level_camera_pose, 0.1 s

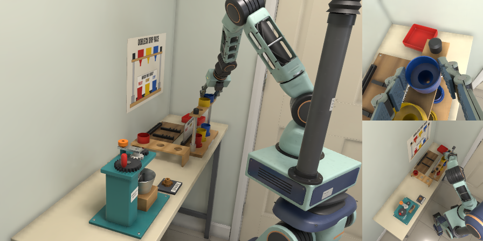R 164 404 1493, -14 71 69, 98 0 19, 53. Camera 621, 2 34 94, 100 -7 0
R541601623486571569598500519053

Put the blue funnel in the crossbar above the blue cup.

R541601623486571569598500519051
